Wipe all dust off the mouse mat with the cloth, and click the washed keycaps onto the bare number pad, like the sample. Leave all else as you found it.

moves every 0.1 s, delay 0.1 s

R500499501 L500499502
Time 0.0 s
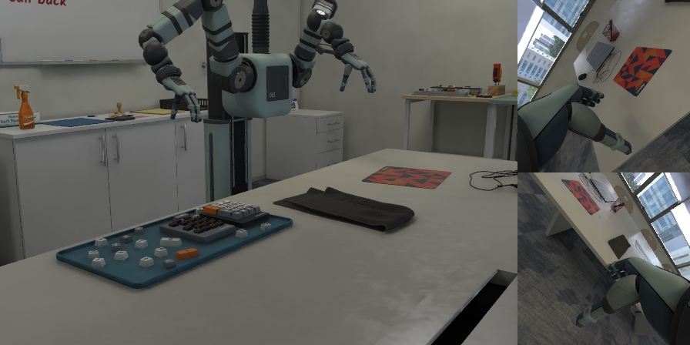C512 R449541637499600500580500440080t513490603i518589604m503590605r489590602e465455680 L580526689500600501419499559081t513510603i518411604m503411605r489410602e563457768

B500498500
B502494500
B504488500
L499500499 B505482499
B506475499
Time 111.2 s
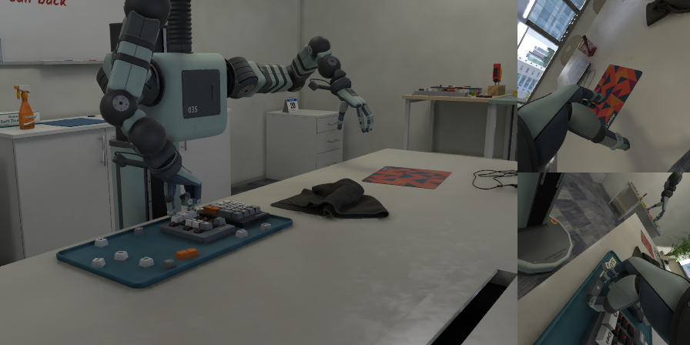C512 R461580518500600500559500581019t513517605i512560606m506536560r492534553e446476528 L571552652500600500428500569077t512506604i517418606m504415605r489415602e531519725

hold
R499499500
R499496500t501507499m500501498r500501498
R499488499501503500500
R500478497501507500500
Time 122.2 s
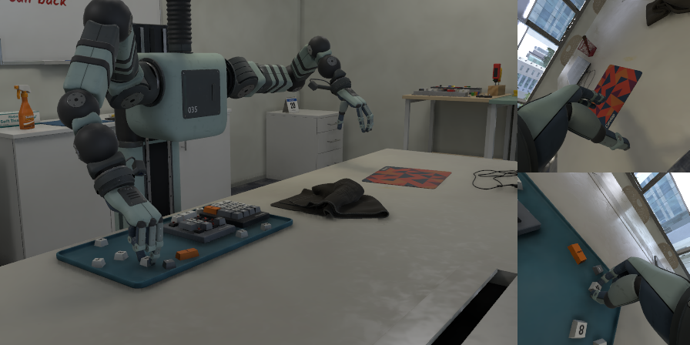C512 R455578456500600500577500437004t513528604i513552605m506537556r492534551e429482518 L571552651500600500428500569077t512506604i517418606m504415605r489415602e531519725

R505474514499487500500
R511478529500473500500
R516486540500462500500
R517494544500459499500
R517499545500458499500
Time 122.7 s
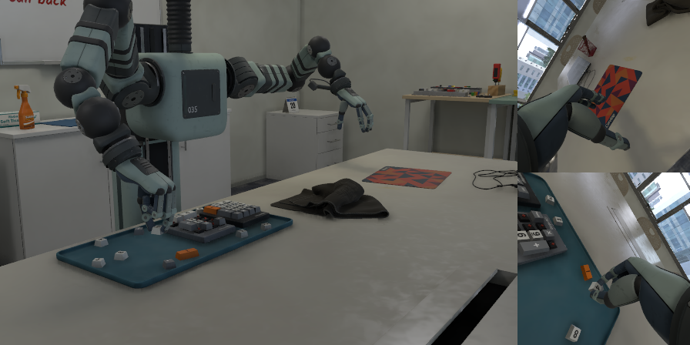C512 R459568467500600500595500468004t513528604i513552605m506537555r492535550e429476522 L570552651500600500428500569077t512506604i517418606m504415605r489415602e531519725

R518501546500457500500
R518503546500456500500
R517504544501458500500
R515505541501461500500
R514505536500466499500
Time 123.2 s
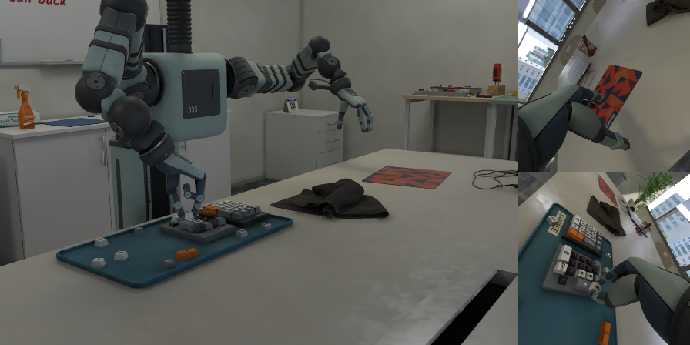C512 R469569491500600500590501544004t513528604i513552605m506537555r492535550e437478523 L571552651500600500428500569077t512506604i517418606m504415605r489415602e531519725

R510504528500474499500
R507503520501482500500e510502503
R504501512501489500500e502500501
Re499500500
R499500501500499500500
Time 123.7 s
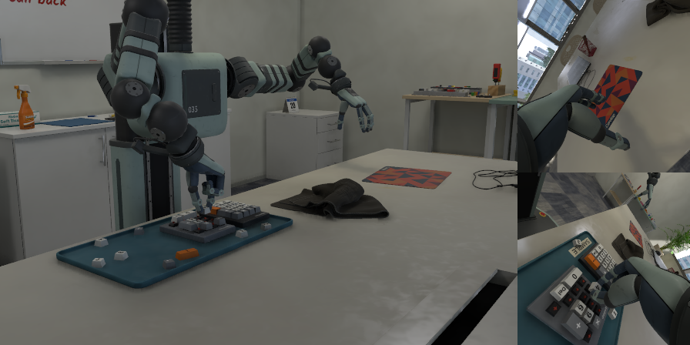C512 R474571504500600500562500578004t513528604i513552605m506537555r492535550e446480525 L571552651500600500428500569077t512506604i517418606m504415605r489415602e531518726

hold
hold
hold
R499503501500504500500
R499506502500506500500
R499507502500505500500
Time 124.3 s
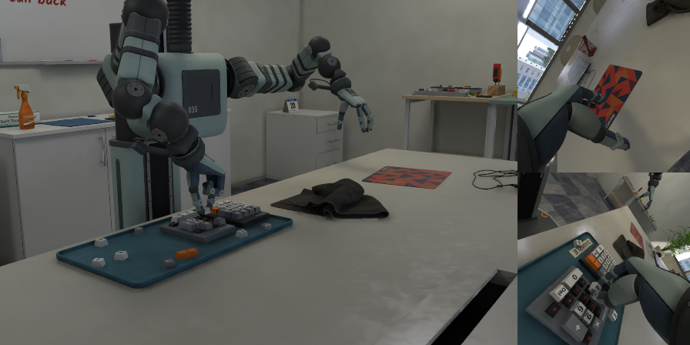C512 R474572504500600500563500578004t513528604i513552605m506537555r492535550e446480525 L571552651500600500428500569077t512506604i517418606m504415605r489415602e531519726

R499506501
hold
hold
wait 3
Rt501503499i500498499
Rt500499500i500499500
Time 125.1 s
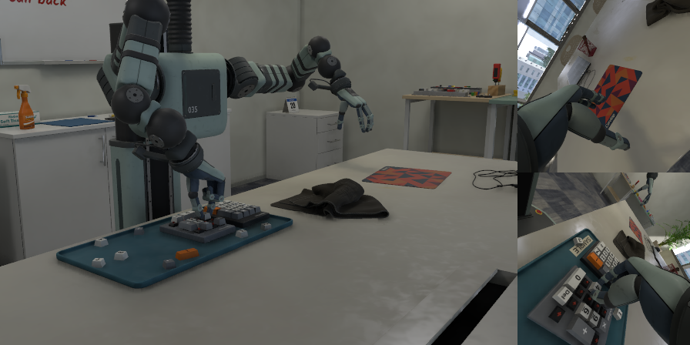C512 R474574505500600500566500575004t513528604i513552605m506537555r492535550e446480525 L571552651500600500428500569077t512506604i517418606m504415605r489415602e531519726

Ri500501500
Rt500499500
Rt500499500i500501500
Rt500499500i500502500
Rt500495500i500505500
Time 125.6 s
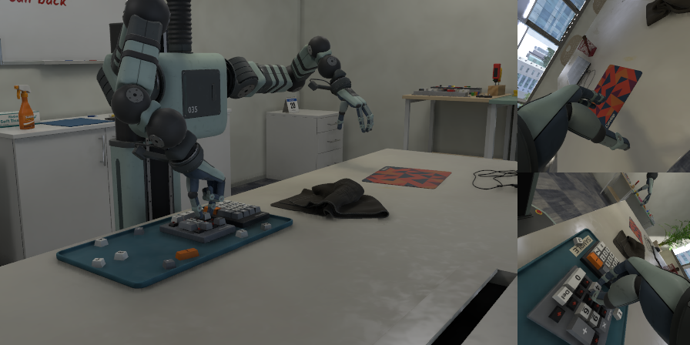C512 R474574505500600500566500575006t513526605i513553606m506537555r492535550e446480525 L571552651500600500428500569077t512506604i517418606m504415605r489415602e531519726

Ri500504500m500500502r500499503
R499500500m500501503r500499504
Rt500495500m500500505r500499504
R499499500i499500500m500500505
R499496500m500499503r500500502
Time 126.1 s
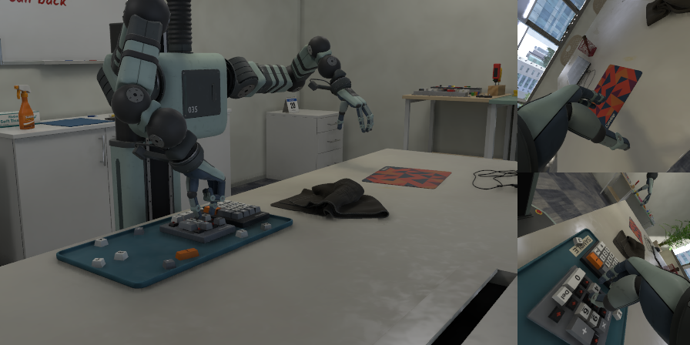C512 R474574505500600500566500575012t513522604i513557606m506537558r492534554e446480525 L571552652500600500428500569077t512506604i517418606m504415605r489415602e531519726

R506493496500501500500
R518492488500504500500t500501500m500500501
R529493480500507499500
R536496475500508499500
R533499477499508500500
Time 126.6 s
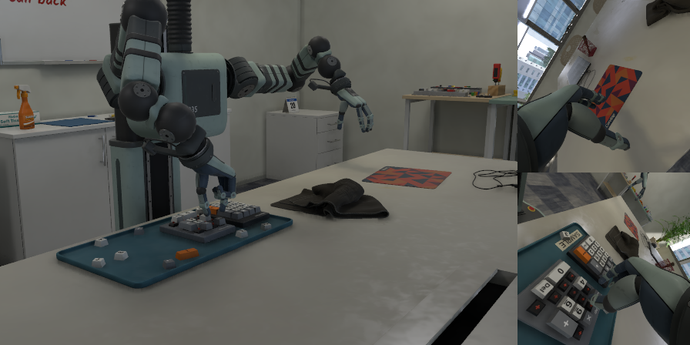C512 R482571500500600500570500571014t513521604i512557606m506537562r492534556e445482523 L571552652500600500428500569077t512506604i517418606m504415605r489415602e531519726

R524501483499506500500
R514501490
R505501496500501499500
hold
hold
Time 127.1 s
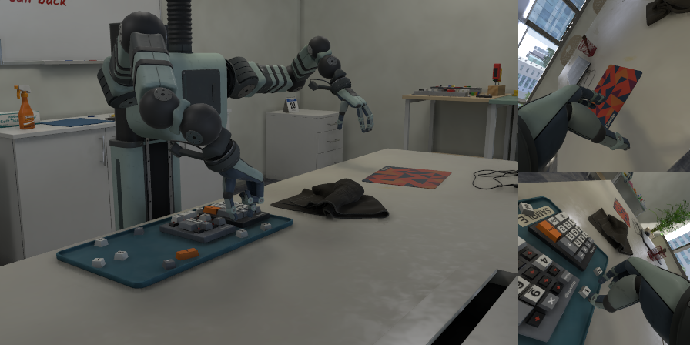C512 R493572492500600500576500565013t513521604i512557606m506537562r492534556e445490519 L571552651500600500428500569077t512506604i517418606m504415605r489415602e531519726

hold
hold
R499507502
R498515502
R498517501500501501500
R499514500
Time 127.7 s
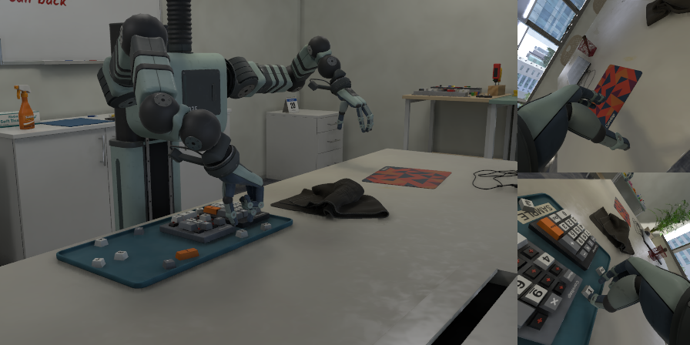C512 R493575493500600500576500565013t513521604i512557606m506537562r492534556e446492519 L571552651500600500428500569077t512506604i517418606m504415605r489415602e531519726

R500510501500500500500
R499506501
hold
hold
hold
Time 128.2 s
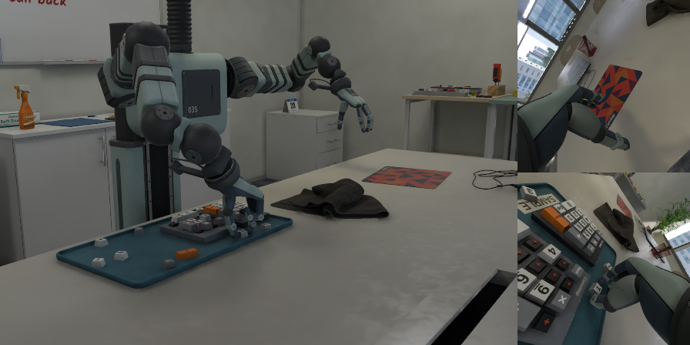C512 R493580493500600500576500565013t513521604i512557606m506537562r492534556e446494518 L571552651500600500428500569077t512506604i517418606m504415605r489415602e531519726

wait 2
Rt500503500i501495500
Rt500504500i501494500
Rt500504500i501494500
R499501500t500504500i501492499
Ri501492499
Rt500503500i501492499
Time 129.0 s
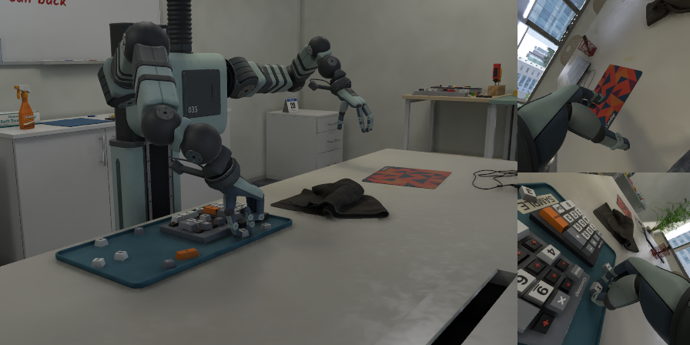C512 R493580493500600500576500565006t513526604i513553606m506537562r492534556e446495518 L571552652500600500428500569077t512506604i517418606m504415605r489415602e531519726

Rt499500500i500497499
Rt500504499i501493498m500500499r500500499
Rt500505498m500500497r500500497
Rt501506498i501492498
Rm500500497
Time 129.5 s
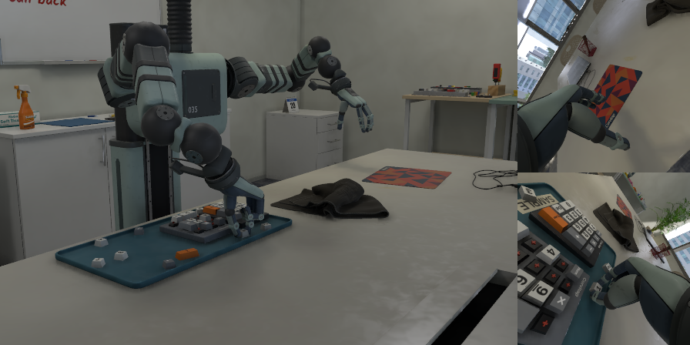C512 R493580493500600500576500565005t513527604i513551606m506537560r492534554e446495518 L571552652500600500428500569077t512506604i517418606m504415605r489415602e531519726

Rm500500497r500500498
Rt500505499r500500498
R498499500m500500498
R498496500
R498488501500504500500m500500499r500501499
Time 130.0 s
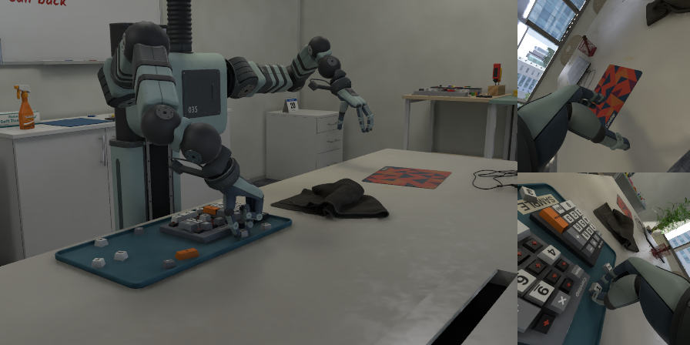C512 R493579493500600500576500565005t513526604i513550606m506537557r492534551e446494518 L571552651500600500428500569077t512506604i517418606m504415605r489415602e531519726

R497478503500511500500
R494476505500522500500
R491481508500535500500
R488489509500543501500
R486494509500546501500
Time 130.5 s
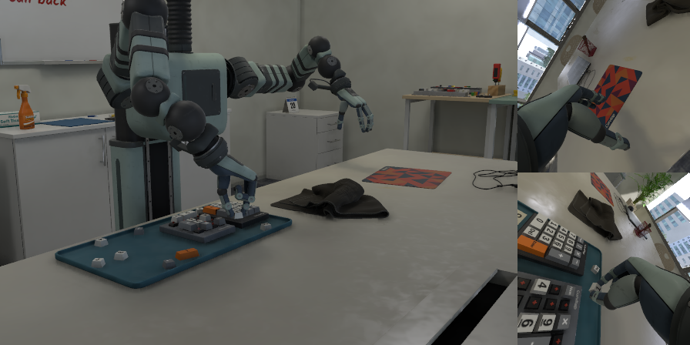C512 R490570495500600500596500530005t513526604i513550606m506537556r492535550e445479525 L570552651500600500428500569077t512506604i517418606m504415605r489415602e531519726

R485498510500547501500
R486500510500547501500
R487500509499547501500
R487500509499547500500
R487501509499547500500
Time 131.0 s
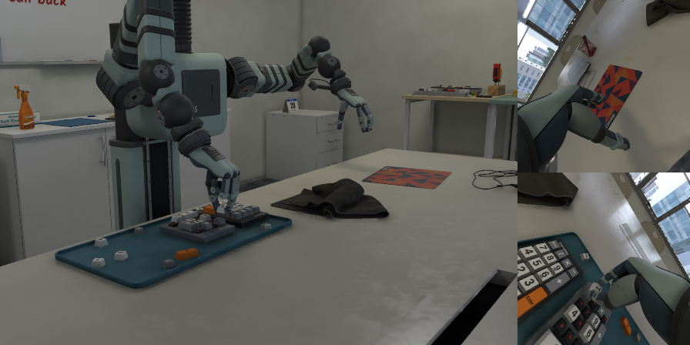C512 R484569499500600500584500446005t513526604i513550606m506537556r492535550e448463541 L571552651500600500428500569077t512506604i517418606m504415605r489415602e531519725

R486502509500548500500
R487501508500547501500
R487501507500547501500e524504531
R486501507499548500500e511503514
R486501507499548500500e507504504
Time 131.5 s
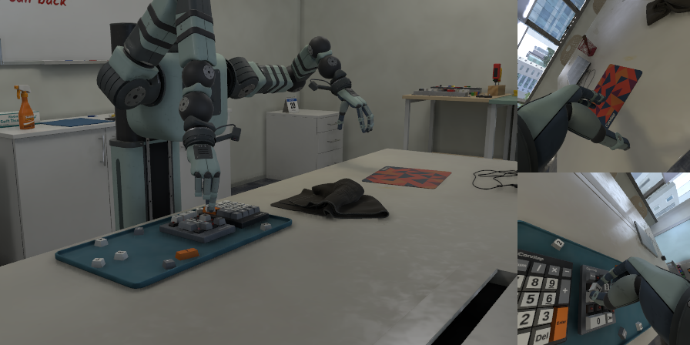C512 R477570504499600500514501401005t513526604i513550606m506537556r492535550e464461561 L571552652500600500428500569077t512506604i517418606m504415605r489415602e531519725

R487502507499546500500e510507503
R489502507499541500500
R491501505500532500500
R493501504500523500500
R495501502500514500500
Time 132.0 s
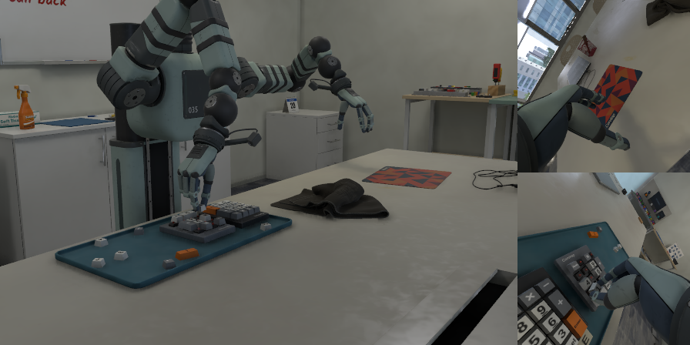C512 R472571508500600500445500416005t513526604i513550606m506537556r492535550e467464563 L571552652500600500428500569077t512506604i517418606m504415605r489415602e531519725

hold
hold
hold
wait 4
R498500499
Rt502506499i501494498r500500499
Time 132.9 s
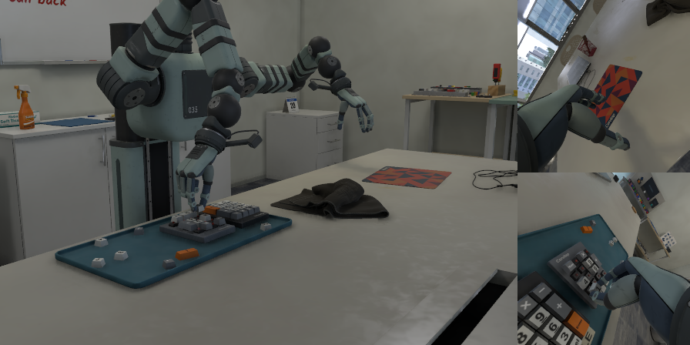C512 R471571508500600500439500421005t513526604i513550606m506537556r492535550e468465562 L571552652500600500428500569077t512506604i517418606m504415605r489415602e531519725

hold
hold
R499503499500503500500
R498506498500506500500
R498507498
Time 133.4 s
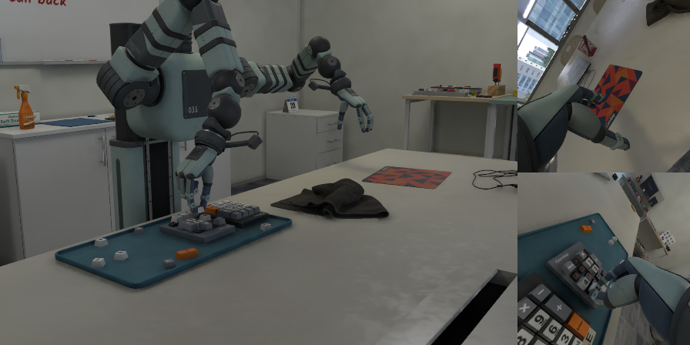C512 R471572508500600500436500423005t514526605i513550606m506537556r492535549e468465561 L571552652500600500428500569077t512506604i517418606m504415605r489415602e531519725

R499506499
hold
Rt500506498
hold
hold
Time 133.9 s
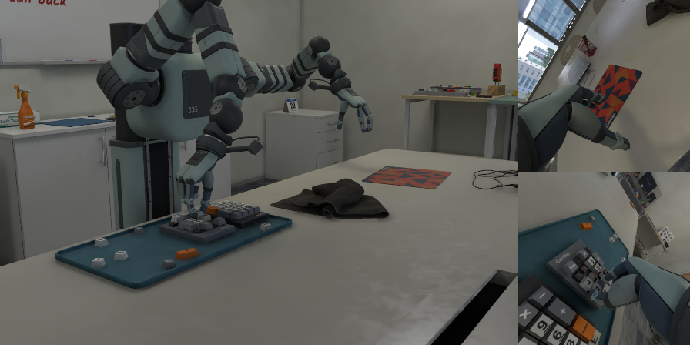C512 R471574507500600500434500424005t514526605i513550606m506537556r492535549e470467560 L571552652500600500428500569077t512506604i517418606m504415605r489415602e531519725

hold
R498500501500499500500
R498500501500497500500
hold
hold
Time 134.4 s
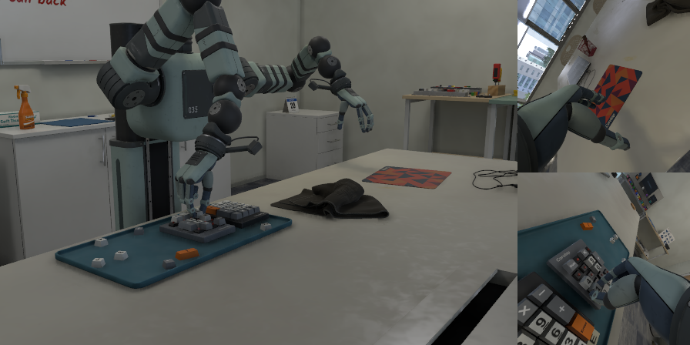C512 R471574507499600500436500423005t514526604i513550606m506537556r492535549e470467560 L571552652500600500428500569077t512506604i517418606m504415605r489415602e531519725

hold
hold
Rt499506499
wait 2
Rt500503499i500497499
Rt501500500i500501500
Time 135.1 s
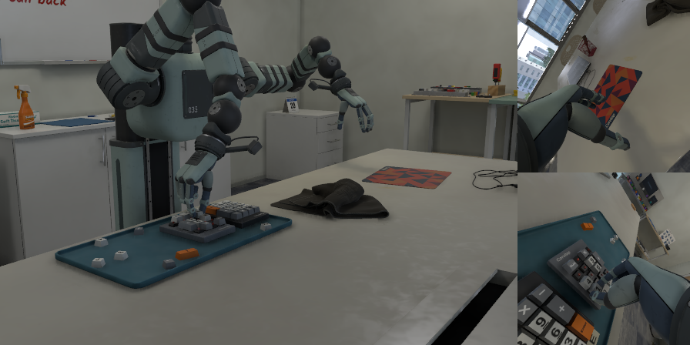C512 R471574507499600500437500423005t513526605i513550606m506537556r492535549e470467560 L571552652500600500428500569077t512506604i517418606m504415605r489415602e531519725

Rt501499500
hold
Rt500499500i500501500
Rt500499500
Rt500495500i499506500
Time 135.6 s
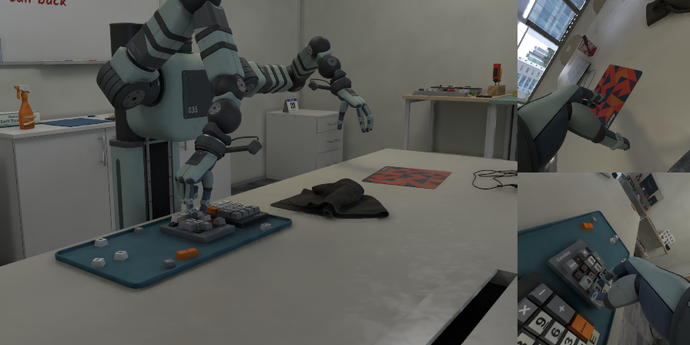C512 R471574507499600500436500423007t514524605i513551606m506537556r492535549e470467560 L571552652500600500428500569077t512506604i517418606m504415605r489415602e531519725

Ri499508500m500499503r500499503
Rt499497500i499509500m500500504r500499504
R498500500t499500500i499509500m499500504r500499505
R498500500m499500503
Rt500501500i499508500r500500502
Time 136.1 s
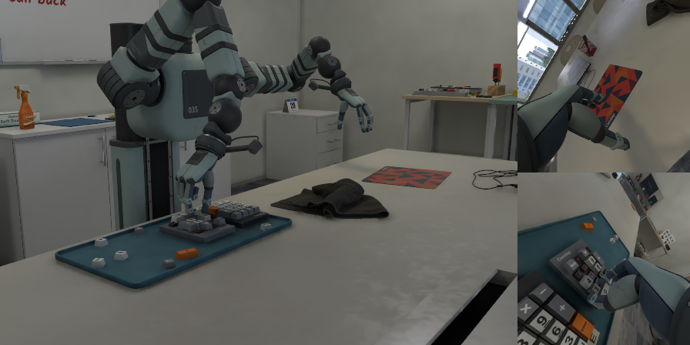C512 R471574508500600500437500423013t513520605i513555605m506537560r492534553e469467560 L571552652500600500428500569077t512506604i517418606m504415605r489415602e531519725

R499499500i500502500m500500502
R499495500i500497500
R499493506500503499500
R498494515500510499500i500496501
R498495526500519500500i500498500
